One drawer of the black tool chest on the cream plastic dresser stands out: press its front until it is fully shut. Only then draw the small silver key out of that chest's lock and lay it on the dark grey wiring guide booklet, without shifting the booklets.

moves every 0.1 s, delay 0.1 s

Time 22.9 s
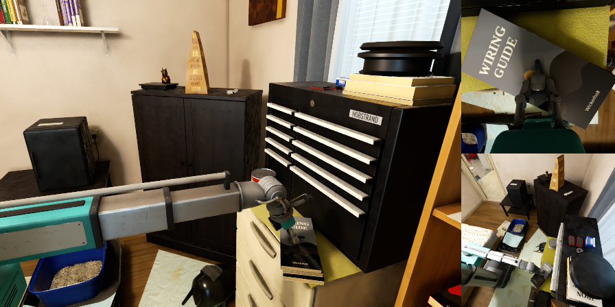C520 R549634420542590515533500406025e505590406

hold
hold
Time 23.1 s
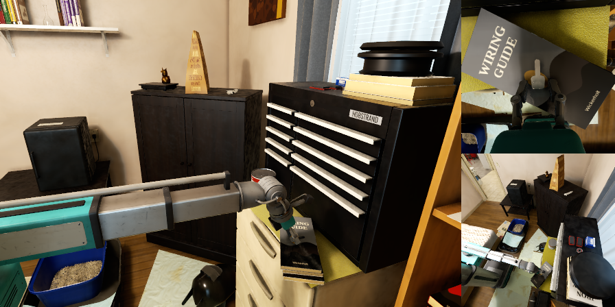C520 R549634420542590515533500406036e505590406

hold
R500499500500500499500
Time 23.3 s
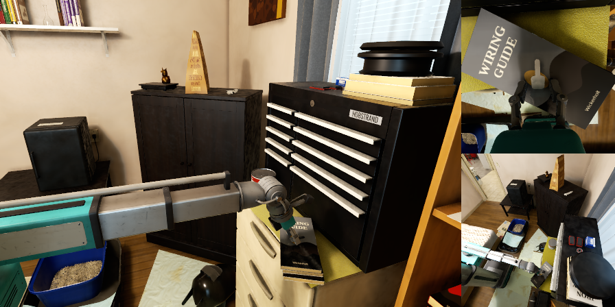C520 R549634420542590515533500406036e505590406

R498495499502500494500
R493490498504500489510
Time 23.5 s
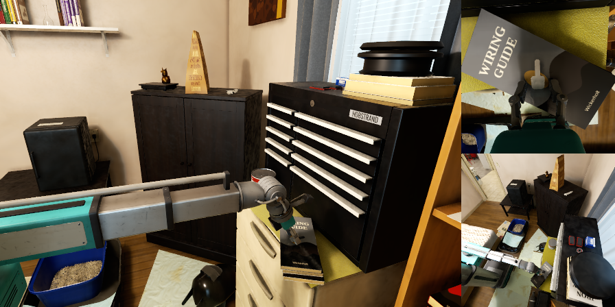C520 R549633420545588515533500406036e503590405

R484485495505500485500
R475482492506500483522
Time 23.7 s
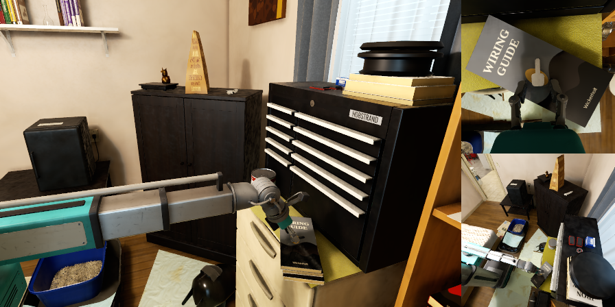C520 R546630419554582519533500406039e496590403

R465479488506500482500
R459478485506500482524
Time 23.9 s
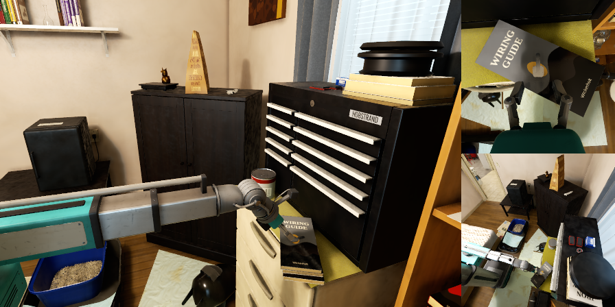C520 R539626417564574522533500406054e484590399

R456478484506500483500
R457478485506500485500
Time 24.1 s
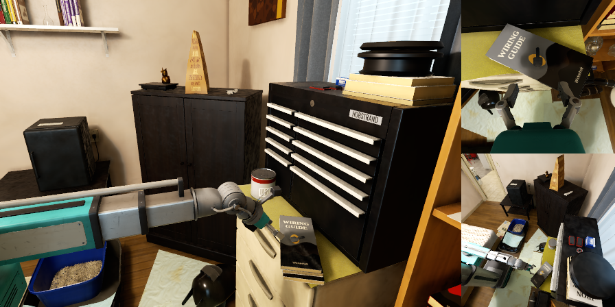C520 R529621413573564525533500406069e470590394

R465481488505500487500
R476485491503500490500
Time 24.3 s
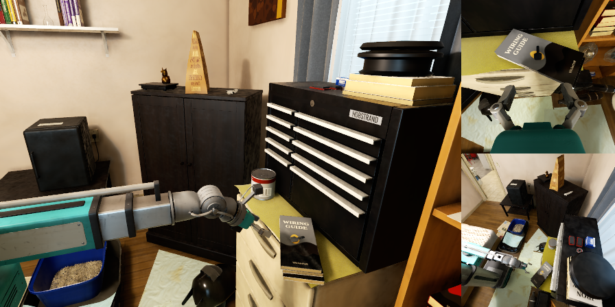C520 R521617410579555527533500406070e459590390

R488492496
R496497499501500498500
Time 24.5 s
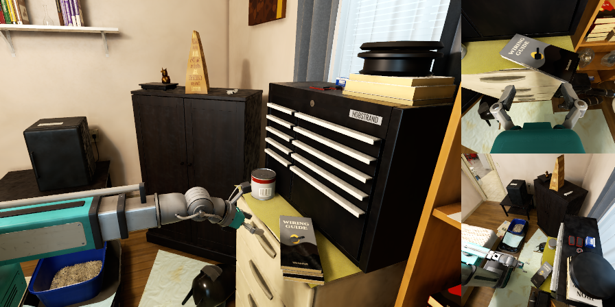C520 R518615409581552528533500406070e454590388

hold
hold
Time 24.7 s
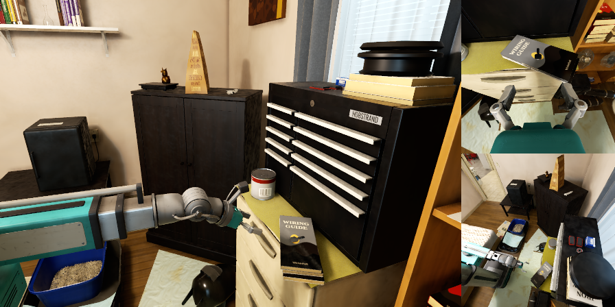C520 R518615409581551528533500406070e454590388

hold
hold
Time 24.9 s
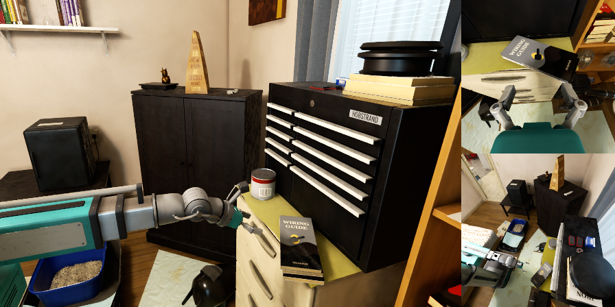C520 R518615409581551528533500406070e454590388

hold
hold
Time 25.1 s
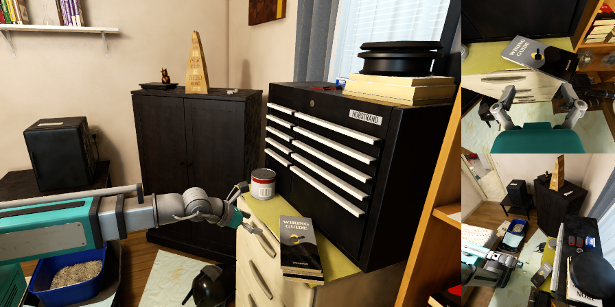C520 R518615409581551528533500406070e454590388

hold
hold
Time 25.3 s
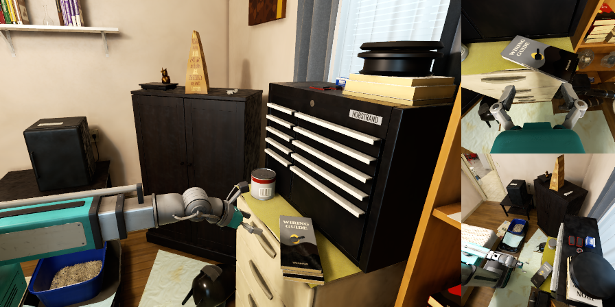C520 R518615409581551528533500406070e454590388

hold
hold
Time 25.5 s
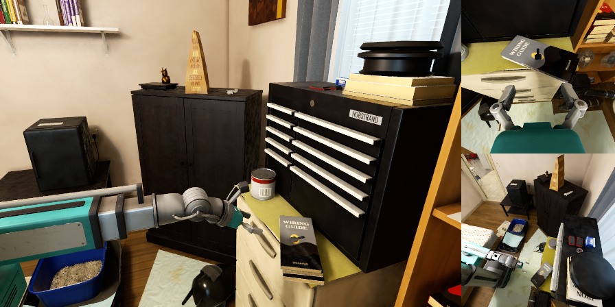C520 R518615409581551528533500406070e454590388

hold
hold
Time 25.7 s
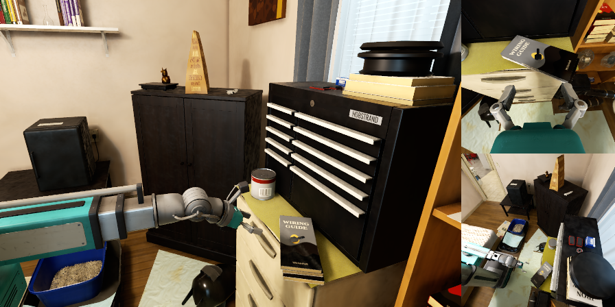C520 R518615409581551528533500406070e454590388

hold
hold
